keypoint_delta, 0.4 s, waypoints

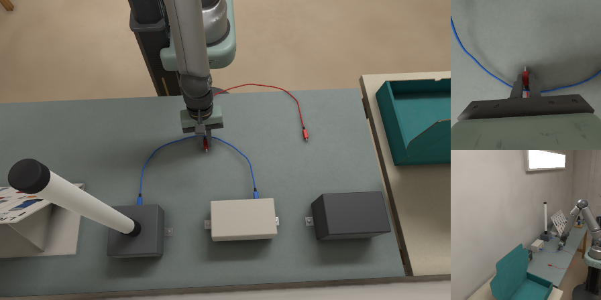R -63 841 369, 5 95 -31, -99 0 -16, 12. Base. Camera 857, 0 93 38, 100 0 0

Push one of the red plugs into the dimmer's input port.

R505483494489500498511500501 B499500500
